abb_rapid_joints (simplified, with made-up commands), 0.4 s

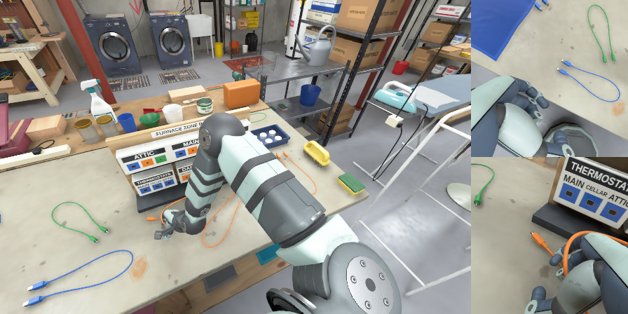R joints 110 8 15 109 -2 43 19, 525 -95 29, 17 49 -85, 95 -32 0, 20, tips 13 17 91, 14 62 92, 5 37 63, -8 33 56. L joints 164 45 10 91 45 -58 8, 461 332 345, -21 -78 -58, -58 -39 72, 22, tips 13 -15 91, 14 -63 91, 5 -37 63, -8 -34 56. Torso joints 827. Base. Head -43 43. Camera 115 -55 685, 53 -50 -68, -68 -73 0
T_ROB_R: MoveAbsJ [110.0,8.5,15.3,109.0,-1.8,42.5,19.1], v10, fine, tool0;
T_ROB_R: g_MoveTo 20.2;
T_ROB_R: Set_thumb [13.3,16.6,90.9];
T_ROB_R: Set_index [13.7,62.0,91.7];
T_ROB_R: Set_middle [5.3,37.0,62.9];
T_ROB_R: Set_ring [-8.4,33.3,55.8];
T_ROB_L: MoveAbsJ [164.4,45.1,10.1,91.0,44.5,-58.1,8.1], v10, fine, tool0;
T_ROB_L: g_MoveTo 21.8;
T_ROB_L: Set_thumb [13.2,-15.5,90.7];
T_ROB_L: Set_index [13.6,-63.0,91.4];
T_ROB_L: Set_middle [5.2,-36.8,62.9];
T_ROB_L: Set_ring [-8.5,-33.8,55.8];
Set_torso [826.6];
Set_base [0.0,0.0,0.0];
Set_head [-43.0,43.0];

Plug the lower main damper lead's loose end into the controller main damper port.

T_ROB_R: MoveAbsJ [108.9,7.1,20.3,106.7,8.6,43.2,27.6], v50, fine, tool0;
T_ROB_R: g_MoveTo 20.3;
T_ROB_R: Set_thumb [13.3,16.5,90.8];
T_ROB_R: Set_index [13.3,62.0,91.6];
T_ROB_R: Set_middle [5.4,37.0,63.0];
T_ROB_R: Set_ring [-8.4,33.3,55.7];
T_ROB_L: MoveAbsJ [164.3,45.1,10.0,90.9,44.5,-58.1,8.0], v10, fine, tool0;
T_ROB_L: g_MoveTo 21.7;
T_ROB_L: Set_thumb [13.2,-15.2,90.9];
T_ROB_L: Set_index [12.9,-63.0,91.5];
T_ROB_L: Set_middle [5.2,-36.8,63.0];
T_ROB_L: Set_ring [-8.6,-33.4,55.4];
Set_base [0.0,0.2,0.0];
